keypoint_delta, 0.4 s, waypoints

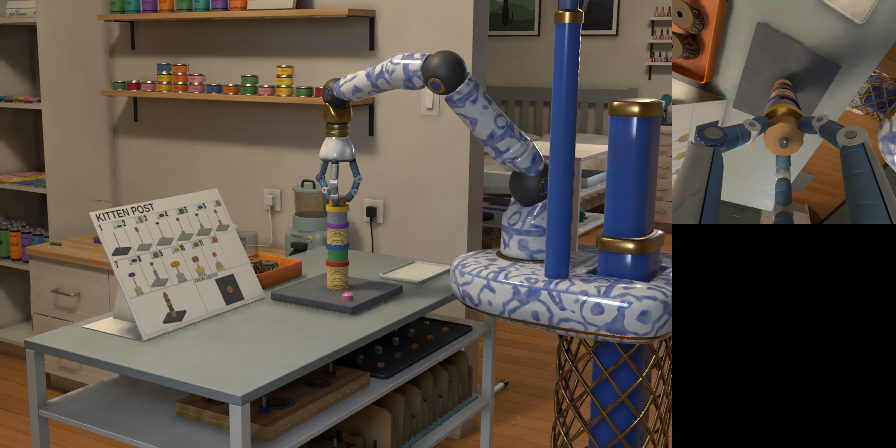R 5 365 2262, 1 100 0, 78 -1 -63, 38, tips 0 -27 147, 22 13 147, -25 13 146. Base. Camera 620, 0 19 98, 100 0 0

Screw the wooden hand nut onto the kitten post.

R499502499483501470521500528t500496500i504503500m496502500 B500500500
